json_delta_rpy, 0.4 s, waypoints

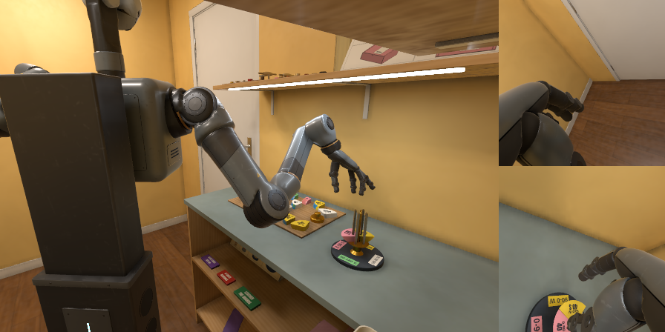R 232 -639 205, -17 12 -98, 12 -98 -14, 75, tips 16 35 124, 29 101 125, 6 153 101, -18 103 121. L 416 443 408, 0 -1 -100, -100 -1 0, 96, tips 17 13 122, 29 -106 123, 6 -107 125, -18 -107 121. Base. Camera -580 -383 495, 97 6 -25, 6 -100 -1

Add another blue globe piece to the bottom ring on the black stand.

{"right": {"position": {"x": 84.1, "y": 82.2, "z": -14.8}, "rotation": {"roll": -1.6, "pitch": -3.2, "yaw": 27.9}, "thumb": {"thumb_x": -0.2, "thumb_y": -0.7, "thumb_z": 0.0}, "index": {"index_x": -0.1, "index_y": 0.3, "index_z": 0.0}, "ring": {"ring_x": -0.4, "ring_y": -0.2, "ring_z": 0.1}}}
